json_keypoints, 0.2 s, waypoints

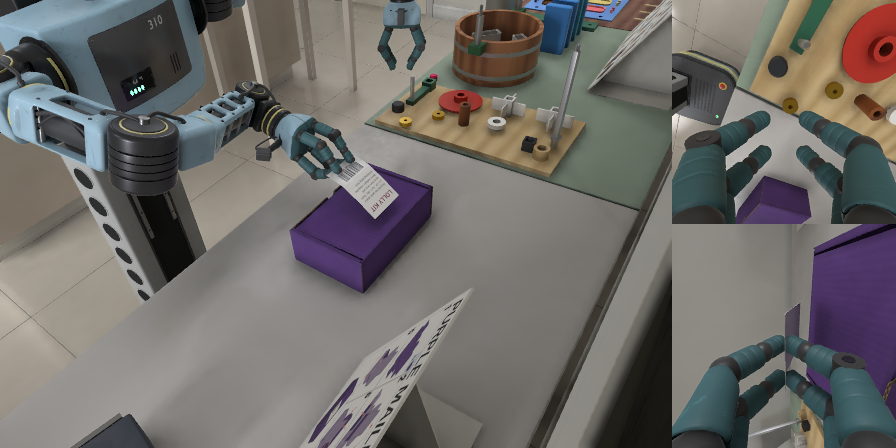R 494 43 961, 95 -11 -28, -28 3 -96, 0, tips 19 -4 130, 19 7 130, -19 7 130, -19 -4 131. L 418 452 961, 5 -13 -99, 93 38 0, 24, tips 19 20 131, 19 -20 131, -19 -20 131, -19 20 131. Base. Camera 898 -566 1486, -43 60 -67, 86 51 -8
{"right": {"points": [379.1, 55.2, 994.5, 496.4, 42.2, 970.6, 490.9, 42.9, 951.4], "thumb": [18.7, -4.3, 130.4], "index": [18.6, 6.6, 129.7], "middle": [-18.6, 6.8, 129.8], "ring": [-18.6, -4.2, 130.6]}, "left": {"points": [411.3, 467.2, 1079.9, 438.1, 460.1, 961.1, 397.3, 443.5, 961.0], "thumb": [18.9, 20.4, 130.8], "index": [18.6, -19.8, 131.0], "middle": [-18.6, -19.8, 131.2], "ring": [-18.6, 19.9, 131.3]}, "base": [0.0, 0.0, 0.000]}

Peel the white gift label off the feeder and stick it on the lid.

{"right": {"points": [380.1, 56.2, 991.9, 497.4, 43.4, 968.0, 491.9, 44.0, 948.8], "thumb": [18.6, 8.9, 123.4], "index": [18.6, -11.5, 119.8], "middle": [-18.6, -11.3, 120.6], "ring": [-18.6, 17.6, 117.6]}, "left": {"points": [419.3, 451.5, 1079.0, 445.1, 444.5, 960.0, 404.2, 429.1, 960.1], "thumb": [19.0, 19.6, 131.3], "index": [18.6, -19.8, 131.5], "middle": [-18.6, -19.4, 131.0], "ring": [-18.6, 19.7, 131.5]}, "base": [0.0, 0.0, 0.001]}
